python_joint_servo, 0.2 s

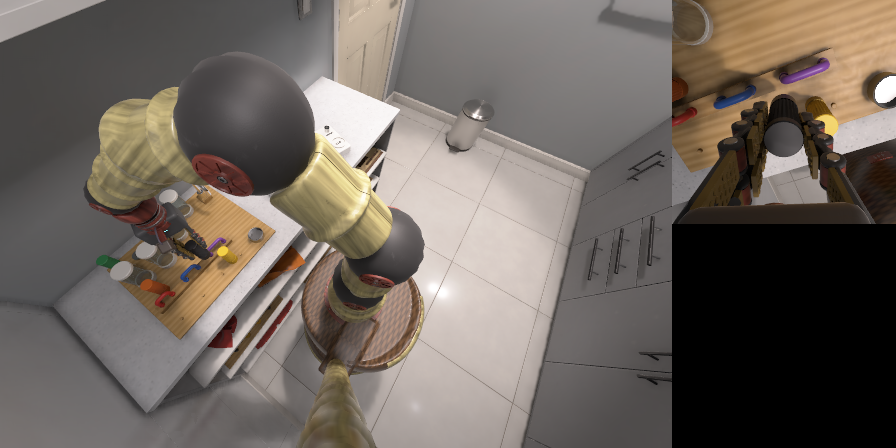R joints -19 -3 33 99 1 52 37, 491 164 153, 0 1 -100, -32 -95 -1, 30. Torso joints 174. Base. Camera 11 141 795, 25 -38 -89, -83 -55 0
arm.servo_j([-0.332, -0.058, 0.569, 1.720, 0.016, 0.907, 0.647])
arm.gripper.move(0.030)
torso.move(0.174)
base.move(0.000, 0.000, 0.000)

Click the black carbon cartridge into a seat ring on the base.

arm.servo_j([-0.219, -0.066, 0.568, 1.729, 0.001, 0.910, 0.543])
arm.gripper.move(0.022)
